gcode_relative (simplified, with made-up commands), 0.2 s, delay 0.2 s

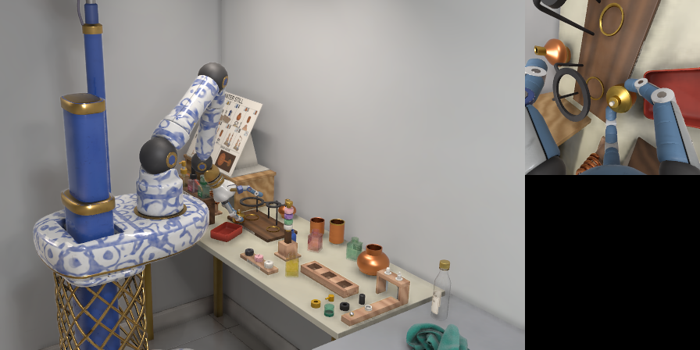R 464 168 57, 55 -14 -82, -79 22 -57, 89, tips 0 -97 136, 28 13 149, -28 13 149. Base. Camera -832 -1779 996, 55 77 -32, 82 -58 1

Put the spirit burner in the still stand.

G91 G1 X19.7 Y6.3 Z-0.6 A0.0 B0.0 C0.0 S74.0
